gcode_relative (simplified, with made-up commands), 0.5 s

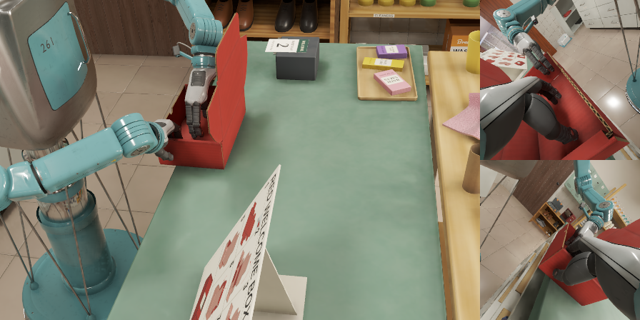R 408 -121 893, 8 23 -97, 3 97 24, 17, tips 15 47 122, 21 78 125, 4 79 125. L 438 39 877, 4 0 -100, 1 100 1, 71, tips 15 -5 125, 20 -94 125, 4 -87 125. Base. Camera 836 -1095 1690, -21 76 -62, 98 20 -7

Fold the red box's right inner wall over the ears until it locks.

T1 G91 G1 X0.3 Y2.5 Z-6.5 A-10.3 B-0.1 C-0.6 S1.9
T1 M100 (thumb) 0.7 1.8 -1.5
T1 M100 (index) 0.3 -1.0 -0.3
T2 G91 G1 X0.0 Y0.0 Z0.0 A0.0 B0.0 C0.0 S71.2
